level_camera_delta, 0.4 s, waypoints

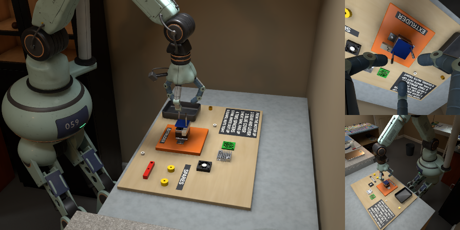R 15 565 1060, 2 100 3, 26 -4 96, 54, tips 0 -35 136, 31 17 137, -30 18 136. Base. Camera 717, -1 49 87, 100 3 0

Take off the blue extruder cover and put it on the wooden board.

R498571501500500501499t500500500i500500500m500500500 B500500500
